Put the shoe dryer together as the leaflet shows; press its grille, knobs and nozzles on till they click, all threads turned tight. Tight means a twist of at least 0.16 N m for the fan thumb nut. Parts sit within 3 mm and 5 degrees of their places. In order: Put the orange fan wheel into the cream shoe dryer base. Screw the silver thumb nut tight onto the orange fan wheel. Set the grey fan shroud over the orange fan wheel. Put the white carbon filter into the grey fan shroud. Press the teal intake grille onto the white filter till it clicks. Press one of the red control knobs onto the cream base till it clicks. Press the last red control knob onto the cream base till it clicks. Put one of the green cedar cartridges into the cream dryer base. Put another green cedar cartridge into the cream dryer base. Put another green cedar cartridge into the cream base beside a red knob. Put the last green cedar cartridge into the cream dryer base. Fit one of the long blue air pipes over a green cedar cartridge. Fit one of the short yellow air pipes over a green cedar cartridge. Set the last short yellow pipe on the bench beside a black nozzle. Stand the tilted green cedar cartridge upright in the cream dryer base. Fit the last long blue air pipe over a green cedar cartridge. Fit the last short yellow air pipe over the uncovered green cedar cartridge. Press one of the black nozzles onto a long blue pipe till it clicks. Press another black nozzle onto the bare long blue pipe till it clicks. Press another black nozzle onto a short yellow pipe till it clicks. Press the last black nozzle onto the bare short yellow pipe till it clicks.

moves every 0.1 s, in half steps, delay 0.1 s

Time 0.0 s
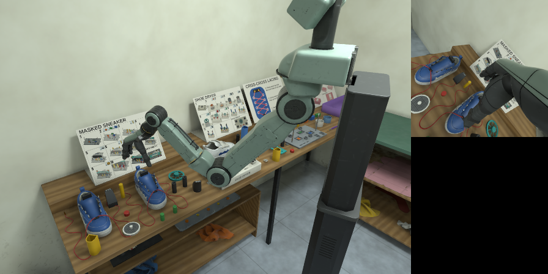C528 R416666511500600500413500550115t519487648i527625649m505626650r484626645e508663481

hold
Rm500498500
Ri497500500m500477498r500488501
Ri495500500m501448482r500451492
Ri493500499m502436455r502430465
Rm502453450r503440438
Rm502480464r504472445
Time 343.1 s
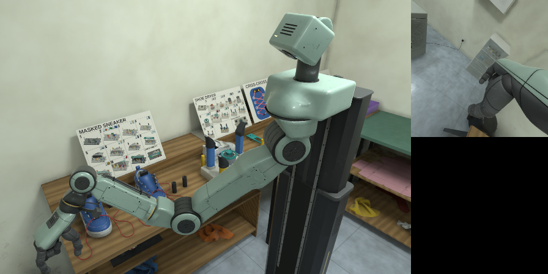C528 R381678390500600500425500434045t520512649i520600650m508552590r487548580e476665422

B541500500
B538500500
B534500500
B530500500
B527500500
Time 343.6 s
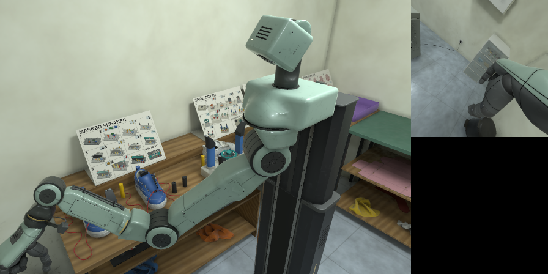C528 R364678377500600500425500434045t520512649i520600650m508552590r487548580e458665409

B524500500
B520500500
B515500500
B511500500
B508500500
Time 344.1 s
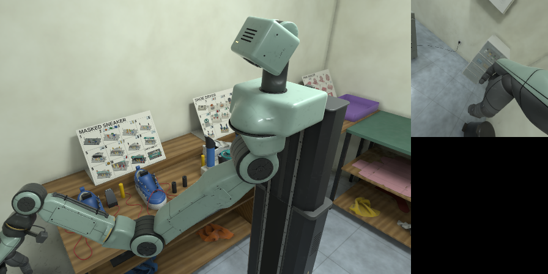C528 R355678370500600500425500434045t520512649i520600650m508552590r487548580e449665401

hold
B501500497
B500500491
R502498501 B500500482
B499500474
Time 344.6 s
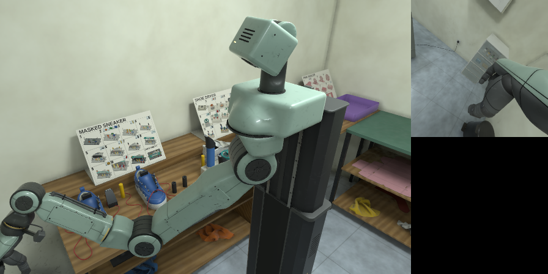C528 R353678372500600500424500435045t520512649i520600650m508552590r487548580e447665401

R499500502 B500500466
R499500504 B500500460
B500500454
B500500448
B500500443
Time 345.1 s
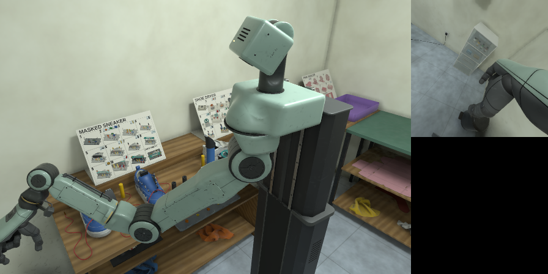C528 R348678402500600500415500447045t520512649i520600650m508552590r487548580e445665414

B500500439
B500500437
R502500501 B500500435
B500500435
B500500435
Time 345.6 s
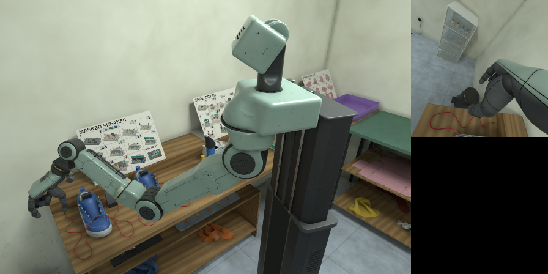C528 R350678449500600500405500469045t520512649i520600650m508552590r487548580e447665437

B500500437
B500500440
B500500443
B500500448
B500500454
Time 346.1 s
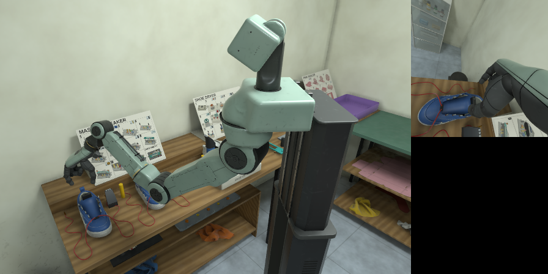C528 R360678489500600500400500490045t520512649i520600650m508552590r487548580e453665459

B500500459
B500500466
R498498499 B500500474
R498498496 B500500482
R496500495 B500500490
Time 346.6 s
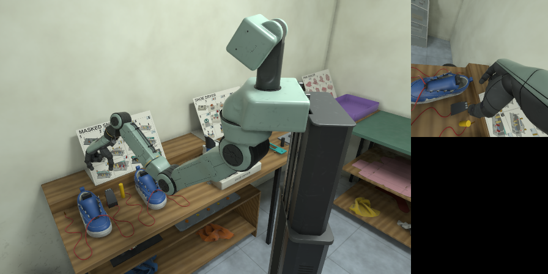C528 R373678516500600500400500506045t520512649i520600650m508552590r487548580e460665472

hold
hold
hold
hold
R503542502500484500500
R504586505500470500500
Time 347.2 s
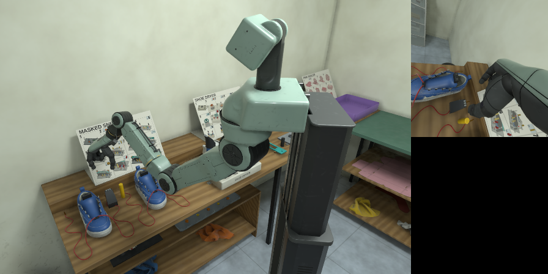C528 R374678517500600500400500507045t520512649i520600650m508552590r487548580e461665473

R504604505500466500500
R502598501499466502500
R501582498499474502500
R501560498500482500500
R501538498500490500500
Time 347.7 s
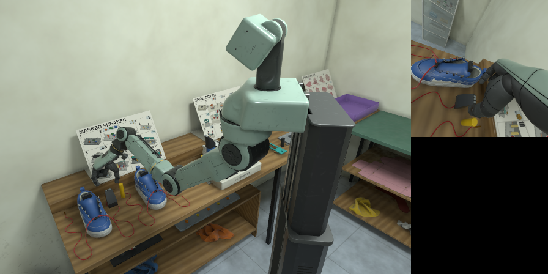C528 R374703518500600500403500478045t520512649i520600650m508552590r487548580e464667474

R502522501
R500512503
hold
hold
hold
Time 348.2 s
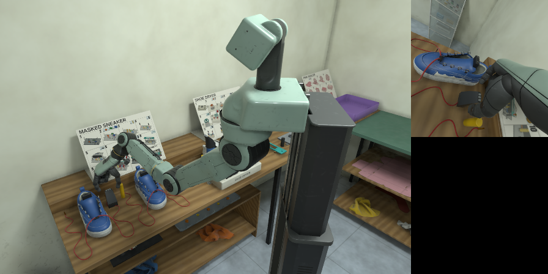C528 R374709518500600500404500473045t520512649i520600650m508552590r487548580e465667474

hold
R501522498t500504500i500497500
R500544500t500505500i500495500
R500550500t500505500
R500542500502500501500t500505500i500495500
R500536500t500504500i500495500
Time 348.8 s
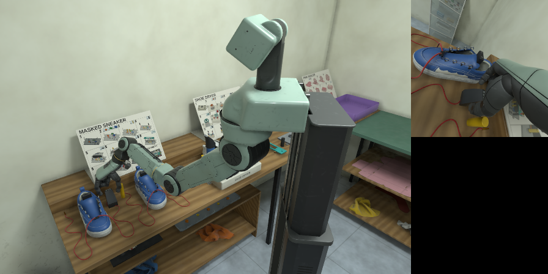C528 R374715518500600499404500473040t520516649i520597650m508552590r487548580e465668474

R500530500t500504500i500495500
R500520500t500503500i500495500
R500512500t500503500i500495500
Rt500504500i500495500
Rt500504500i500495500
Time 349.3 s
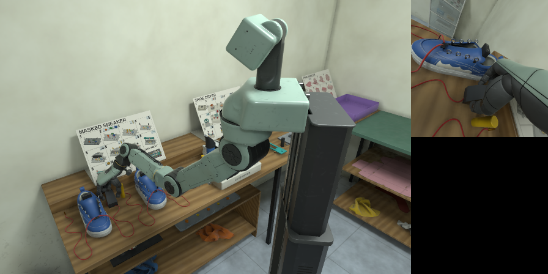C528 R374723518500600500404500474030t520522649i520588650m508552589r487548580e466669473

Rt500504500i500495500
Ri500495499
Rt501513498i502487497m500500497r500500497
Rt502522495i503478494m500500496r500500496
Rt502525494i503476493
Rt502526494i503475493m500500496r500500497
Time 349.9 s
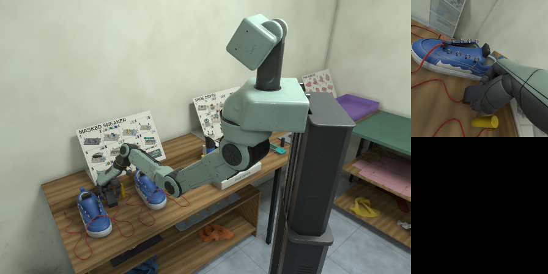C528 R374723518500600500404500474024t520525649i520584650m508552587r487548577e466669473

Rm500500496r500500497
Rm500500496r500500497
Rm500500496r500501497
R500492500m500500496r500501497
R500478500
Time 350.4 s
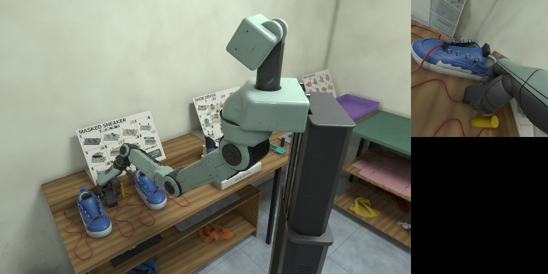C528 R374723518500600500404500473023t520526649i520584650m508552581r487549572e466669473

R500456500i504475493m500501497r500501497
R500440500
R501430498
R500426500m500501499r500502498
R500436500
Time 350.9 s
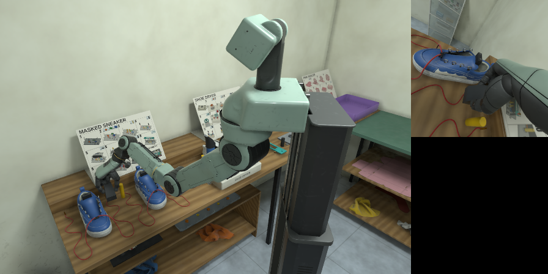C528 R375711518500600501404500474024t520526649i520584650m508553577r487550569e465668473

R500452500
R500470500
R500482500
hold
hold
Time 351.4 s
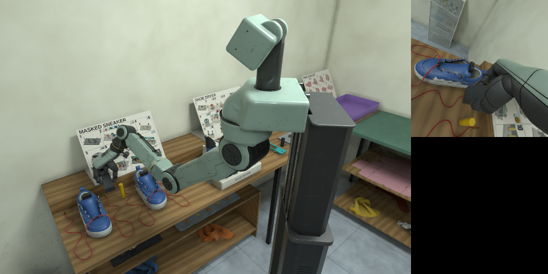C528 R375699518500600500404500474024t520526649i520584650m508554576r487552567e464665475

hold
R537476514500508500500
R573450529500516500500
R588442535500518500500
R590444534500518500500
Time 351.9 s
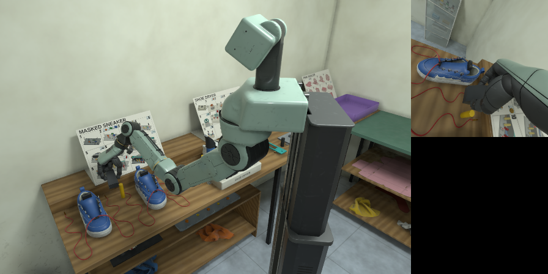C528 R382694521500600501402500479024t520526649i520584650m508554576r487552567e468668476

R588446532500518500500
R585446533500518500500
R588446532503518502500
R591446532507518508500
R591444532510520510500
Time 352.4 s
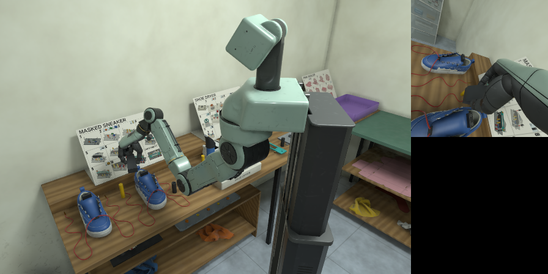C528 R406678530497600503400497497024t520526649i520583650m508554576r487552567e479673479

R589446531513520509500
R589446531515518511500
R589446531515518511500t501526493
R589446531515518511500
R589446531515518511500
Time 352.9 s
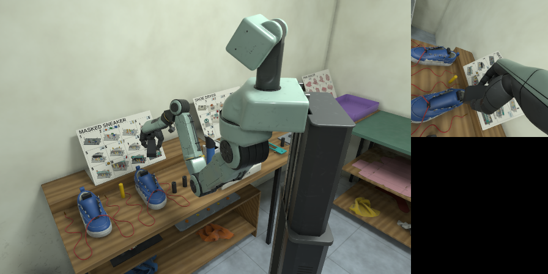C528 R430663539487598517402485514024t520526649i520583650m508554576r487552567e492677482

R589446531516518509500
R591448532516520509500
R592456533514520508500
R594466534512518504500
R596478535509518502500
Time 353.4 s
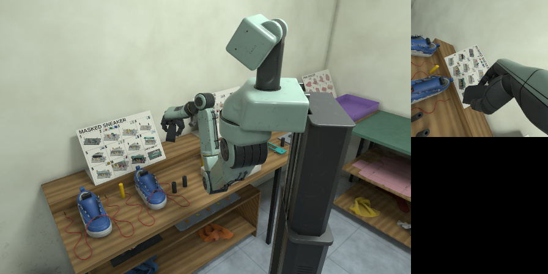C528 R455648549482592534408472528024t520526649i520584650m508554576r487552567e505678486

R597486537506518499500
R599494538504520498500
R598498539500520497500
R596500538497518498500
R598498539495518496500
